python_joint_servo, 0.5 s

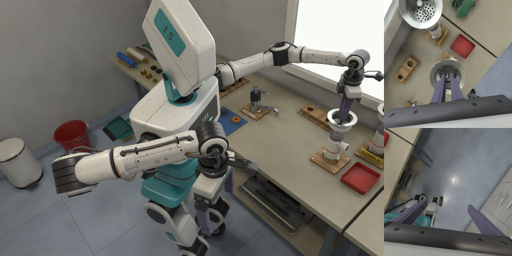R joints -8 132 36 111 137 -94 39, 335 -286 431, 0 0 -100, 0 -100 0, 128. L joints 98 50 -86 65 -90 101 -143, 552 408 273, 0 0 -100, 37 -93 0, 14. Torso joints 378. Base. Camera 567 -676 1133, -43 61 -67, 87 49 -11
right.servo_j([-0.134, 2.304, 0.625, 1.930, 2.398, -1.639, 0.682])
right.gripper.move(0.128)
left.servo_j([1.709, 0.874, -1.504, 1.135, -1.563, 1.762, -2.497])
left.gripper.move(0.014)
torso.move(0.378)
base.move(0.000, 0.000, 0.000)

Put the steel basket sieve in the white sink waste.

left.gripper.move(0.029)
